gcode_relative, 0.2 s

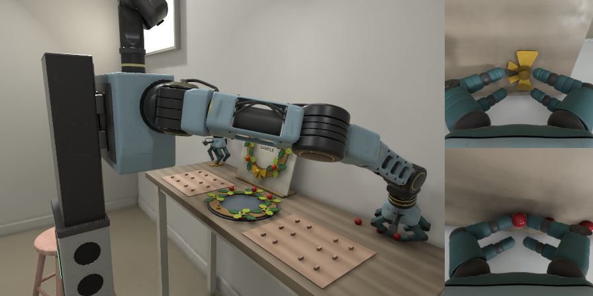R 625 -459 1, 42 11 -90, -24 97 0, 15, tips 19 -15 110, 19 16 110, -19 14 109, -19 -14 109. L 592 397 12, 1 0 -100, 3 100 0, 36, tips 19 26 110, 19 -26 111, -19 -26 110, -19 26 111. Base. Camera -178 -749 397, 56 80 -22, 82 -57 1

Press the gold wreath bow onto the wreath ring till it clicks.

T1 G91 G1 X-2.5 Y5.7 Z17.5 A0.0 B0.1 C0.5 S16.7
T1 M100 (thumb) 0.0 -4.8 0.3
T1 M100 (index) 0.0 4.2 -0.6
T1 M100 (middle) 0.0 -3.0 0.0
T1 M100 (ring) 0.0 3.0 0.0
T2 G91 G1 X0.0 Y0.0 Z0.0 A0.0 B0.0 C0.0 S36.3
